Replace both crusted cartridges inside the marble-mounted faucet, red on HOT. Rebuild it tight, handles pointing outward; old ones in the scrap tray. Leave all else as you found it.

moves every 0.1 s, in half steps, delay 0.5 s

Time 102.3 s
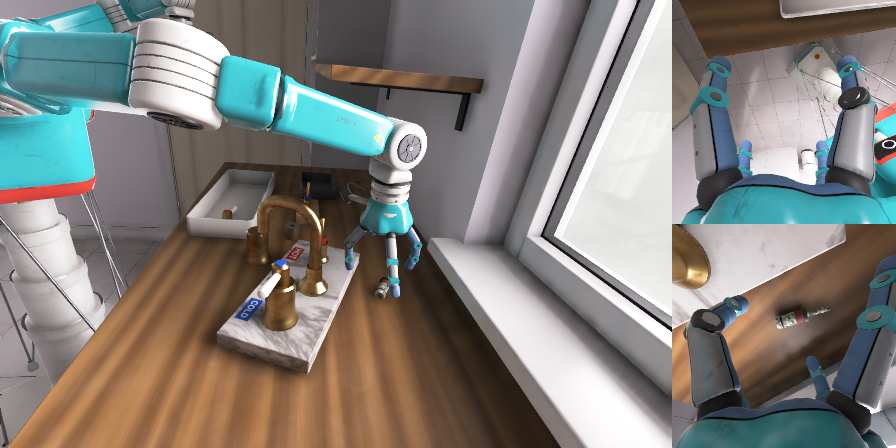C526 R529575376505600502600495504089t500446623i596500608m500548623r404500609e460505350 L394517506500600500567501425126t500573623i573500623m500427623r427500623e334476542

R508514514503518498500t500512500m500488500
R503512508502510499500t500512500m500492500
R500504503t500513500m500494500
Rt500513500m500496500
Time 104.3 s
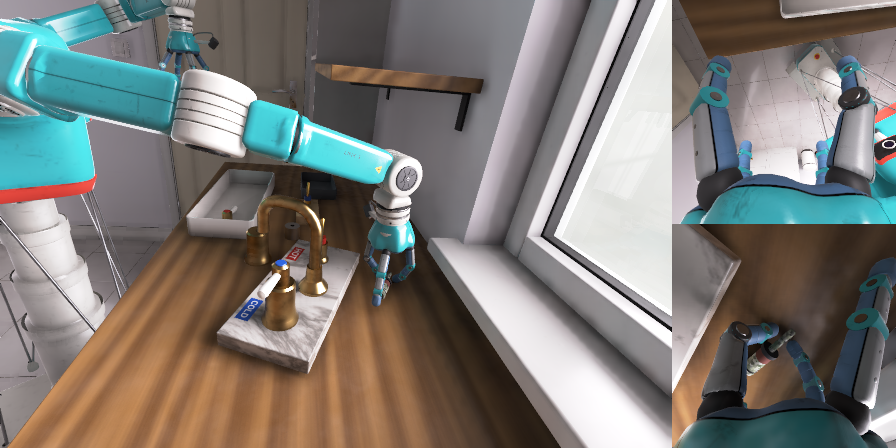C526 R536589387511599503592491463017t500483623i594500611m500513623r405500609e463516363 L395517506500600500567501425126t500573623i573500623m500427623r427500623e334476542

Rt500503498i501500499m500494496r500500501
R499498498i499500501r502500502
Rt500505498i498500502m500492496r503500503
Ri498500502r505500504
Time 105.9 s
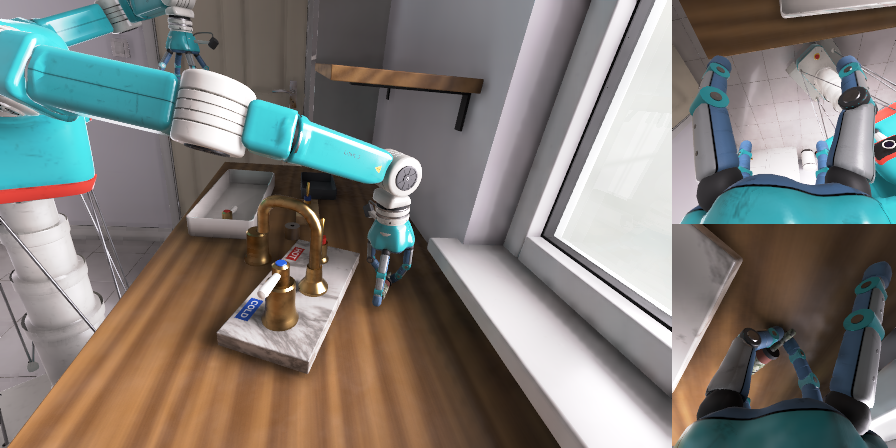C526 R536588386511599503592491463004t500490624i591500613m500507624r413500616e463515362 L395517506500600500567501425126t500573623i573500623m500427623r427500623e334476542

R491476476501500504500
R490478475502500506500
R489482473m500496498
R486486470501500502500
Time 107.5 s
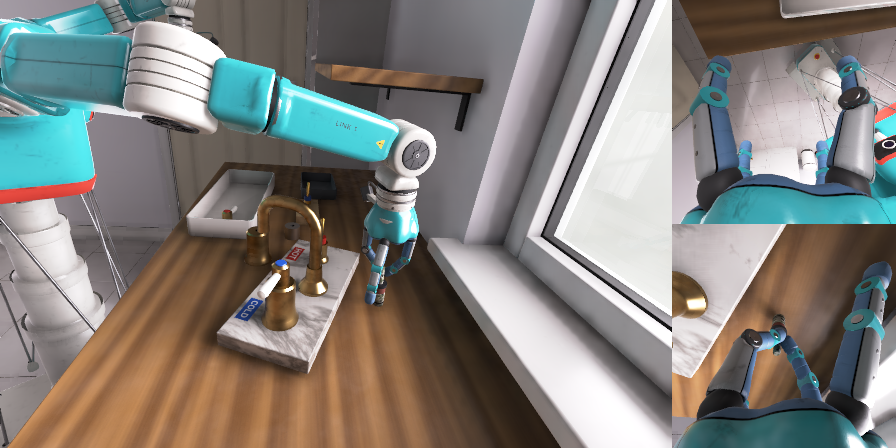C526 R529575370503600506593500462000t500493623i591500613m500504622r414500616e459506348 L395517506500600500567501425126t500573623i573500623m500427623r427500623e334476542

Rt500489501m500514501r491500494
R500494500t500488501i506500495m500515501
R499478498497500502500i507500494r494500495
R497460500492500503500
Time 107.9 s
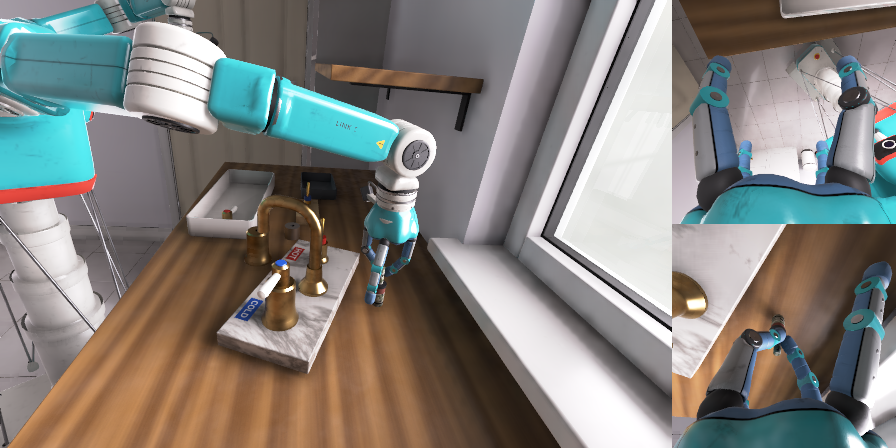C526 R529575370503600506593500462000t500493623i591500613m500504622r414500616e459506348 L394517506500600500567501425126t500573623i573500623m500427623r427500623e334476542

R498452501492500503500i503500498r499500499
R500456500492500503500r499500499
R499474498
R499490498
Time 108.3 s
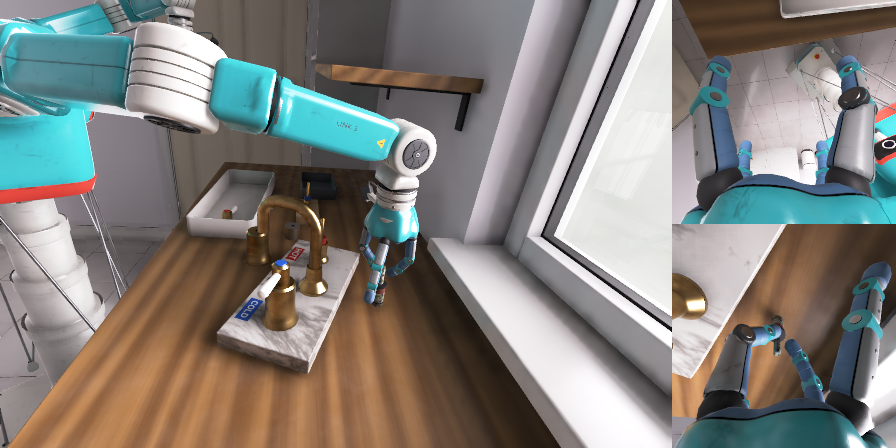C526 R529575371503600506593500462016t500484623i591500613m500513623r406500611e459506349 L394517506500600500567501425126t500573623i573500623m500427623r427500623e334476542

hold
hold
Rm500501500
Rt500493502i497500502m500508502r501500501
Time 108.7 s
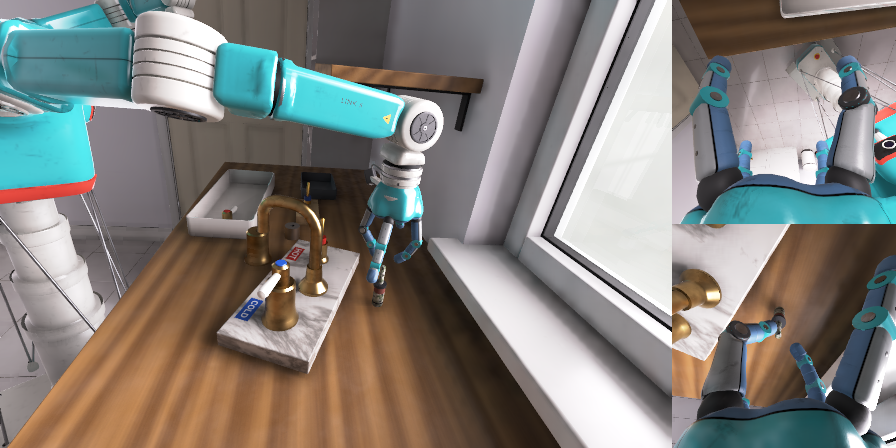C526 R529566371500600501593500462026t500480623i596500609m500519623r405500610e460503351 L394517506500600500567501425126t500573623i573500623m500427623r427500623e334476542

Rt500475505i490500508m500525505r509500507
Rt500459503i482500512m500542503r517500511
Rt500458498i480500512m500545498r520500512
Rm500532495
Rt500484495
hold
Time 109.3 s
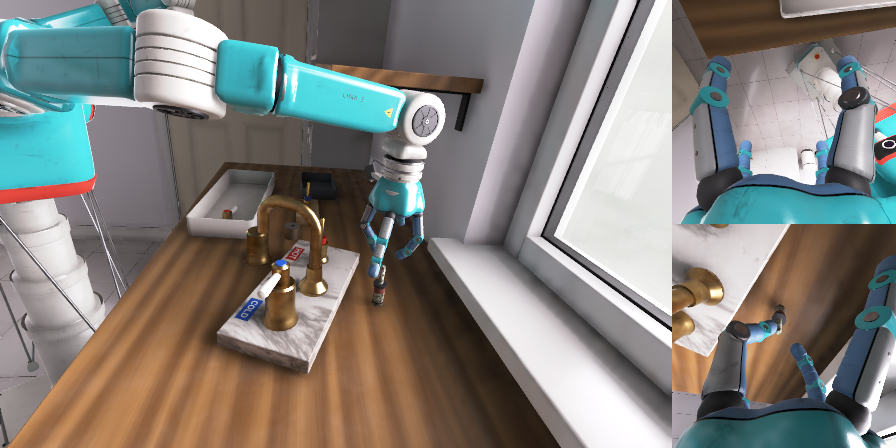C526 R529565371500600500593500462029t500479624i596500609m500521623r405500610e460502351 L394517506500600500567501425126t500573623i573500623m500427623r427500623e334476542

Ri498500501
Rt500504500i494500500m500497499r505500500
Rt500513500i487500500m500489499r513500500
Ri488500500m500489500
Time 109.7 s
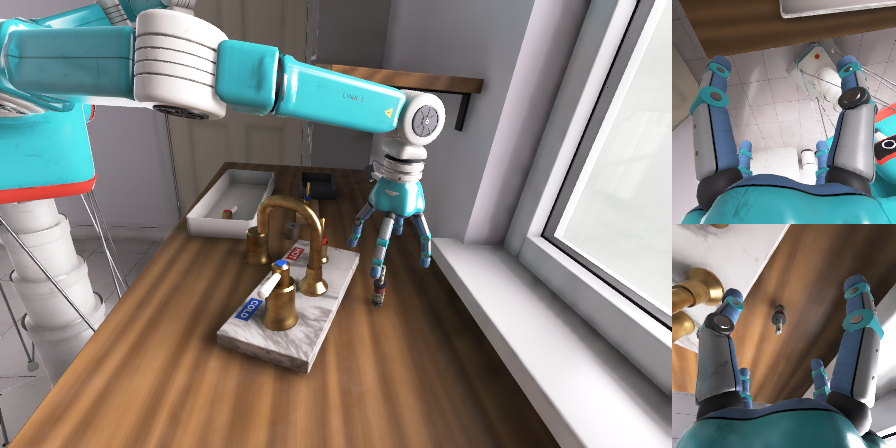C526 R529565371500600500593500462119t500434626i576500621m500566626r424500622e460502351 L394517506500600500567501425126t500573623i573500623m500427623r427500623e334476542

Rt500510500i488500500m500489500r510500500
Rt500506500i488500500m500488500r510500500
Rt500505500i488500500m500489500r511500500
Rt500505500i488500500m500489500r510500500
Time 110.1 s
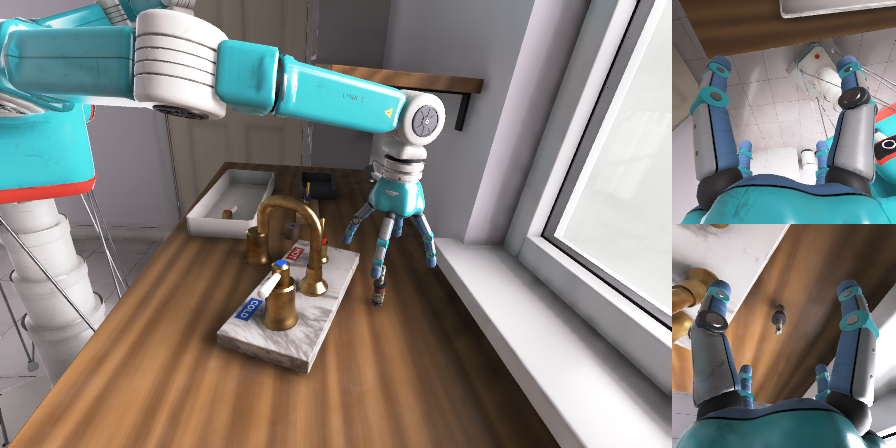C526 R529565371500600500593500462126t500428623i572500623m500571623r428500624e460502351 L394517506500600500567501425126t500573623i573500623m500427623r427500623e334476542

Rt500506500i488500500m500488500r510500500
Rt500507500i488500500m500488500r511500500
Rt500508500i488500500m500488500r511500500
Rt500509500i488500500m500488500r512500500
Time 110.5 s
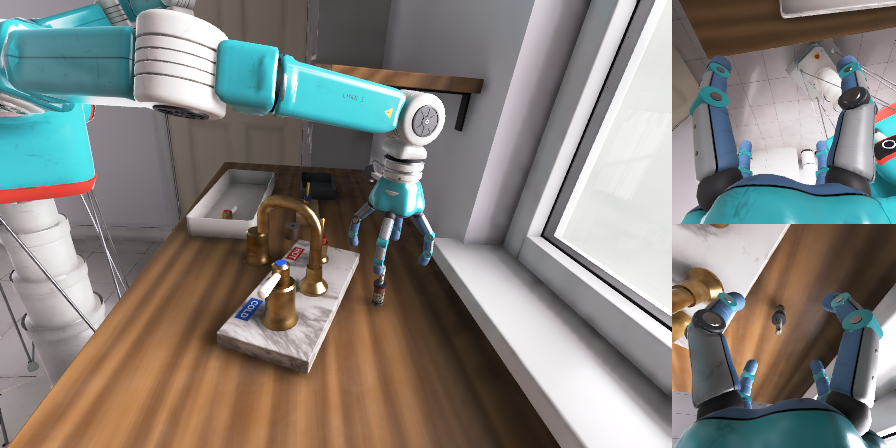C526 R529565371500600500593500462102t500442623i556500623m500557623r442500624e460502351 L394517506500600500567501425126t500573623i573500623m500427623r427500623e334476542

Rt500509500i488500500m500488500r512500500
Rt500511500i495500500m500494500r512500500
Rt500512500i495500500m500494500r506500500
Rt500512500m500496500r505500500
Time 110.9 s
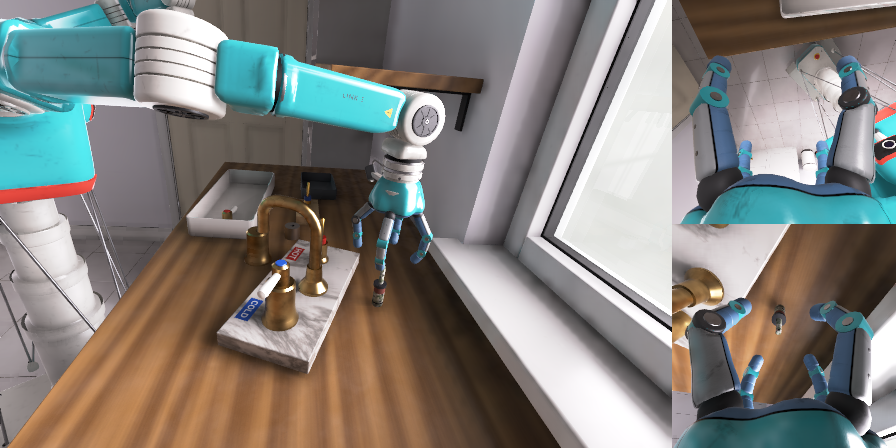C526 R529565371500600500593500462078t500450623i541500623m500542623r456500624e460502351 L394517506500600500567501425126t500573623i573500623m500427623r427500623e334476542

Rt500503499i493500498m500493498r506500498
Rt500505498i489500497m500489497r512500496
Rt500502499i498500499m500498499r503500499
Rt500506499i496500499m500496499r504500499
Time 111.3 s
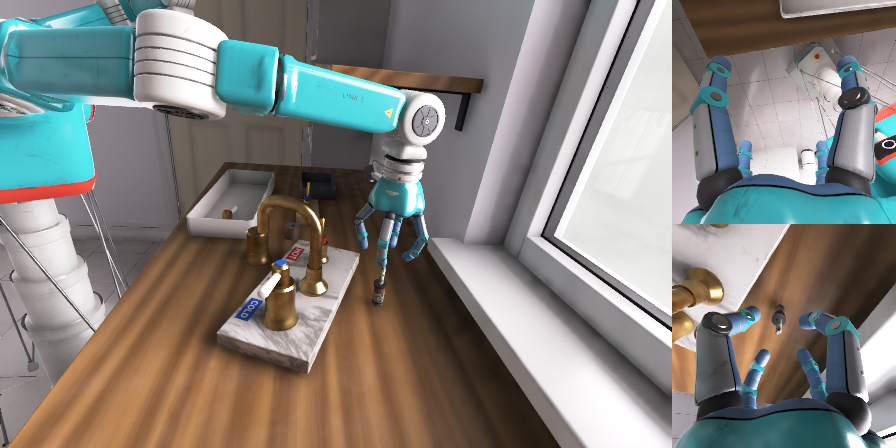C526 R529565371500600500593500462055t500462624i530500623m500530623r469500624e460502351 L394517506500600500567501425126t500573623i573500623m500427623r427500623e334476542

Rt500501501i505500502m500505502r495500502
Ri501500501m500501501r499500501
R498502497t500500501i505500501m500504501r496500501
R496506495
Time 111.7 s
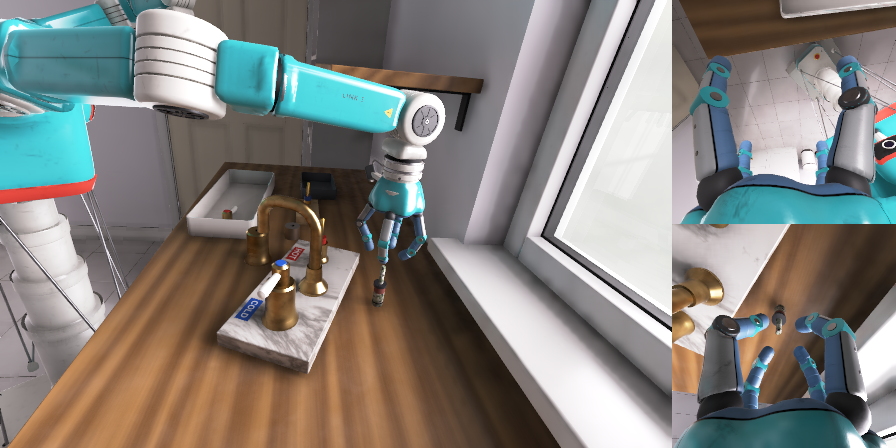C526 R529565371500600500593500462041t500470623i524500622m500524622r476500622e460502351 L394517506500600500567501425126t500573623i573500623m500427623r427500623e334476542

R495508494
R497510492
R497510492
R496508495m500501500
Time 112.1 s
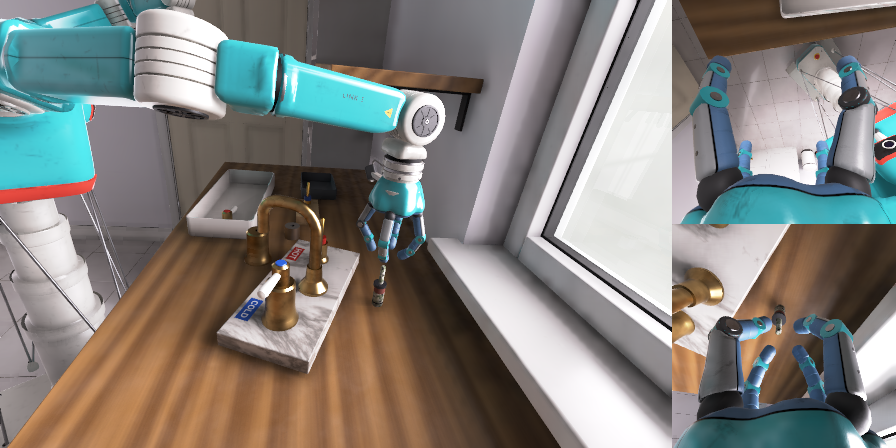C526 R529565371500600500593500462038t500473623i524500623m500524623r476500623e460502351 L394517506500600500567501425126t500573623i573500623m500427623r427500623e334476542

R496508495
R496510495
R498512497
R499512498
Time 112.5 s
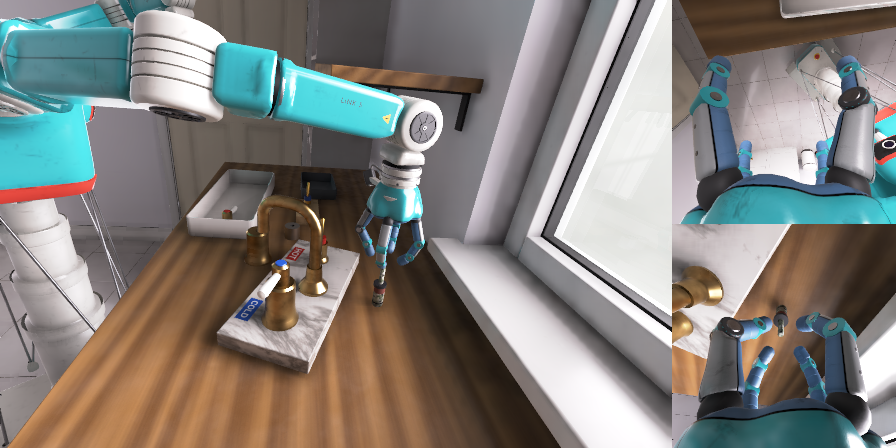C526 R529567370500600500593500462039t500474623i527500623m500526623r474500623e459503350 L394517506500600500567501425126t500573623i573500623m500427623r427500623e334476542

R499512498
R499512498
R499512498
R499512498
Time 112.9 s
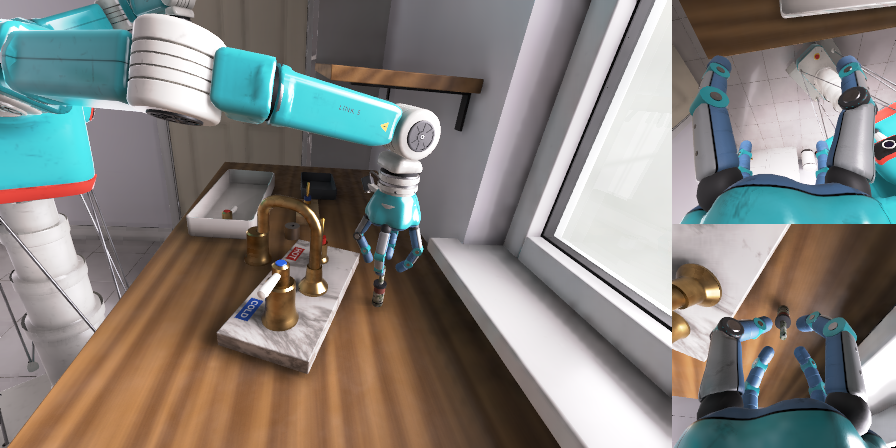C526 R528570369500600500593500462040t500474623i527500623m500527623r474500623e459504349 L394517506500600500567501425126t500573623i573500623m500427623r427500623e334476542

R499512498
R499512498
R499512498
R499512498
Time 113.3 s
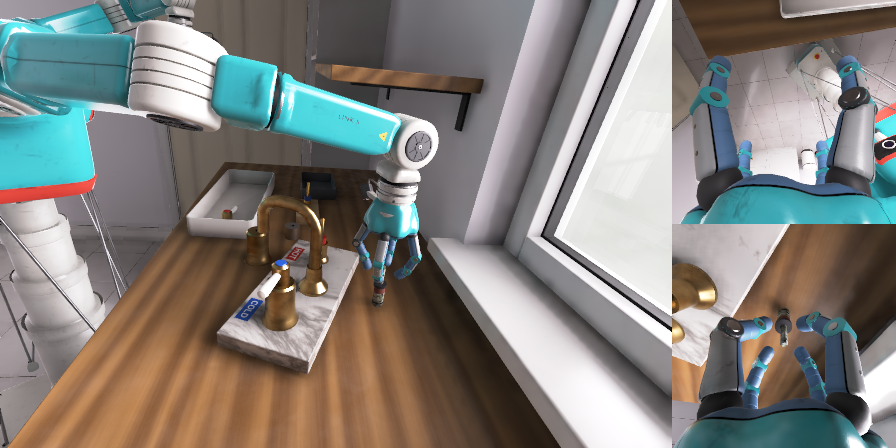C526 R528573369500600500593500462040t500474623i527500623m500527623r474500623e459505349 L394517506500600500567501425126t500573623i573500623m500427623r427500623e334476542

R499512498
R498510501
R498504501
R499500498
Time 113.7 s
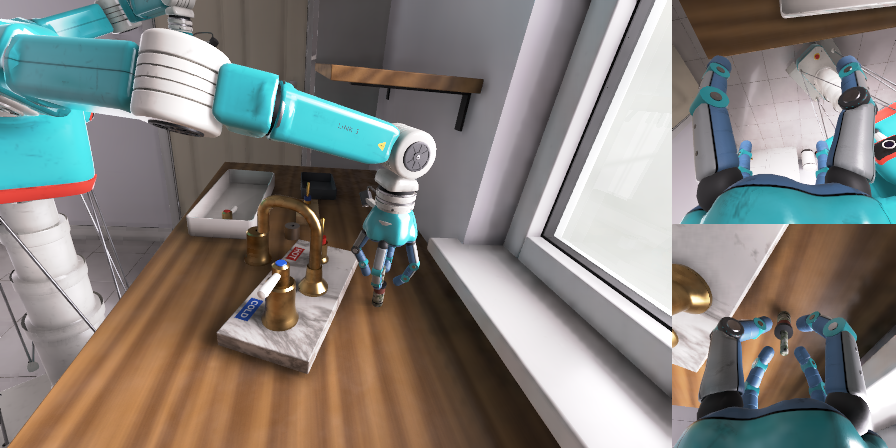C526 R528577369500600500593500462040t500474623i527500623m500527623r474500623e460507350 L394517506500600500567501425126t500573623i573500623m500427623r427500623e334476542

hold
hold
R499498498t500504500i497500500m500496500r504500500
R500498497t500505500i496500500
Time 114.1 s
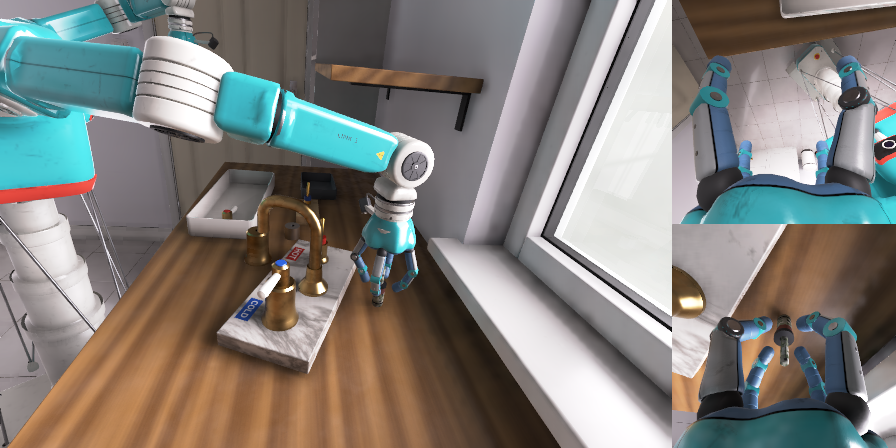C526 R528580369500600500593500462040t500474623i527500623m500527623r474500623e460509350 L394517506500600500567501425126t500573623i573500623m500427623r427500623e334476542

Rt500505500m500496500r504500500
R499498498t500505500i496500500m500496500r504500500
Rt500505500i496500500m500496500r504500500
Rt500505500i496500500m500496500r504500500
Rt500505500i496500500m500495500r504500500
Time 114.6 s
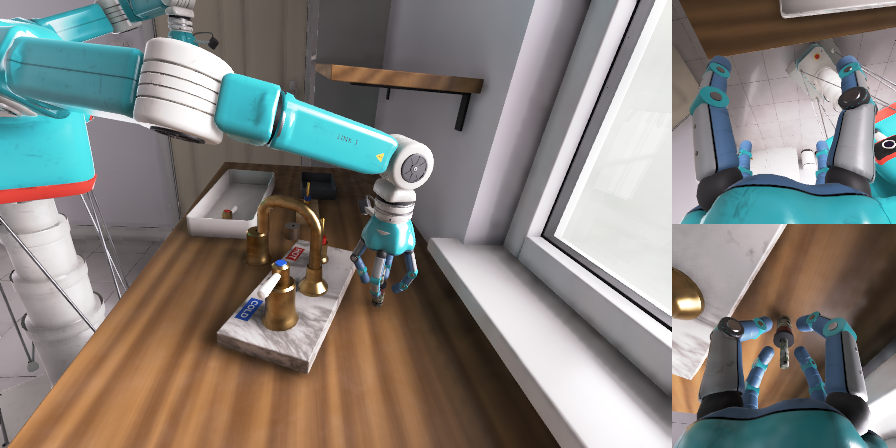C526 R528580369500600500593500462039t500474623i527500623m500526623r474500623e460509350 L394517506500600500567501425126t500573623i573500623m500427623r427500623e334476542

Rt500505500i496500500m500495500r505500500
Rt500505500i496500500m500495500
Rt500500499i496500500m500501500r505500500
Rt500499499i495500500r500500499
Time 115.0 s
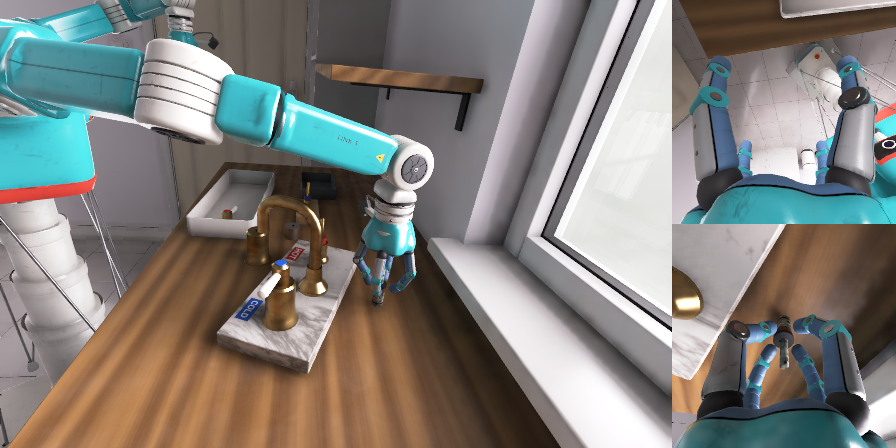C526 R528581368500600500593500462026t500482623i521500623m500521623r480500623e460509350 L394517506500600500567501425126t500573623i573500623m500427623r427500623e334476542

Rt500504498i498500499m500496498r503500498
R499494498t500508497i493500496m500490496r508500496
R499482498t500511496i489500494m500485494r513500494e500484500
R499466498t500507497i491500496m500488495r510500496
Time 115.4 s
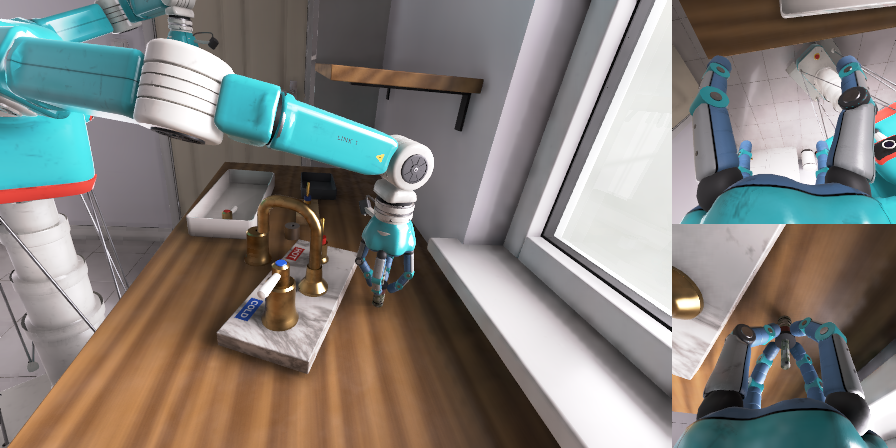C526 R528581368500600500593500462020t500485624i518500623m500518624r483500623e460509350 L394517506500600500567501425126t500573623i573500623m500427623r427500623e334476542

R498454501t500507497
R498452501
R499456498
R497464500
